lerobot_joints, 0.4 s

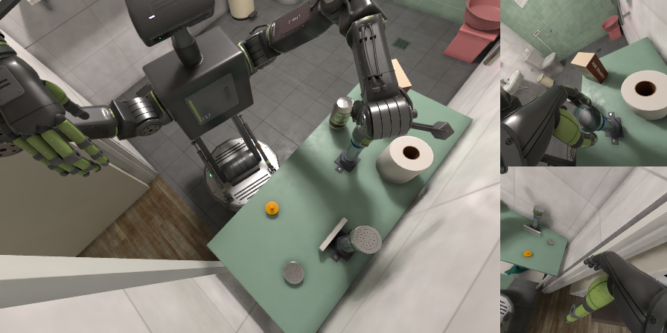R joints 165 50 -92 91 -63 115 -133, 277 -257 450, 0 0 -100, 100 0 0, 96, tips 15 -12 123, 21 106 124, 4 106 125, -13 107 122, -28 104 102. L joints 136 22 -139 75 124 -115 156, 465 283 192, 0 0 -100, 63 -78 0, 64, tips 15 -7 124, 24 -86 126, 6 -86 125, -10 -41 66, -22 -39 59. Torso joints 304. Camera 615 -92 743, -40 10 -91, 52 84 -14
{"right_j1.pos": 164.8, "right_j2.pos": 50.0, "right_j3.pos": -92.4, "right_j4.pos": 91.3, "right_j5.pos": -63.5, "right_j6.pos": 115.3, "right_j7.pos": -133.1, "right_grip.pos": 100, "right_thumb_x.pos": 14.9, "right_thumb_y.pos": -12.0, "right_thumb_z.pos": 123.1, "right_index_x.pos": 21.1, "right_index_y.pos": 105.6, "right_index_z.pos": 124.2, "right_middle_x.pos": 3.9, "right_middle_y.pos": 106.3, "right_middle_z.pos": 125.3, "right_ring_x.pos": -12.5, "right_ring_y.pos": 106.7, "right_ring_z.pos": 121.6, "right_little_x.pos": -28.1, "right_little_y.pos": 104.4, "right_little_z.pos": 102.2, "left_j1.pos": 136.1, "left_j2.pos": 22.1, "left_j3.pos": -138.7, "left_j4.pos": 74.6, "left_j5.pos": 124.1, "left_j6.pos": -115.4, "left_j7.pos": 156.4, "left_grip.pos": 67, "left_thumb_x.pos": 14.9, "left_thumb_y.pos": -7.3, "left_thumb_z.pos": 124.3, "left_index_x.pos": 24.2, "left_index_y.pos": -86.4, "left_index_z.pos": 125.5, "left_middle_x.pos": 6.0, "left_middle_y.pos": -86.1, "left_middle_z.pos": 125.1, "left_ring_x.pos": -9.8, "left_ring_y.pos": -40.6, "left_ring_z.pos": 66.3, "left_little_x.pos": -21.8, "left_little_y.pos": -39.4, "left_little_z.pos": 59.3, "t1.pos": 304.3}

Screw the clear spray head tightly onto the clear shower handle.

{"right_j1.pos": 164.8, "right_j2.pos": 50.0, "right_j3.pos": -92.4, "right_j4.pos": 91.3, "right_j5.pos": -63.5, "right_j6.pos": 115.3, "right_j7.pos": -133.1, "right_grip.pos": 100, "right_thumb_x.pos": 14.9, "right_thumb_y.pos": -12.0, "right_thumb_z.pos": 123.1, "right_index_x.pos": 21.1, "right_index_y.pos": 105.6, "right_index_z.pos": 124.3, "right_middle_x.pos": 3.9, "right_middle_y.pos": 106.3, "right_middle_z.pos": 125.3, "right_ring_x.pos": -12.6, "right_ring_y.pos": 106.7, "right_ring_z.pos": 121.6, "right_little_x.pos": -28.2, "right_little_y.pos": 104.3, "right_little_z.pos": 102.2, "left_j1.pos": 136.1, "left_j2.pos": 22.2, "left_j3.pos": -138.6, "left_j4.pos": 75.0, "left_j5.pos": 123.8, "left_j6.pos": -115.3, "left_j7.pos": 156.0, "left_grip.pos": 52, "left_thumb_x.pos": 14.9, "left_thumb_y.pos": -13.7, "left_thumb_z.pos": 124.4, "left_index_x.pos": 23.4, "left_index_y.pos": -79.7, "left_index_z.pos": 125.5, "left_middle_x.pos": 6.0, "left_middle_y.pos": -79.1, "left_middle_z.pos": 125.1, "left_ring_x.pos": -9.9, "left_ring_y.pos": -40.7, "left_ring_z.pos": 66.5, "left_little_x.pos": -20.9, "left_little_y.pos": -39.7, "left_little_z.pos": 59.3, "t1.pos": 304.3}
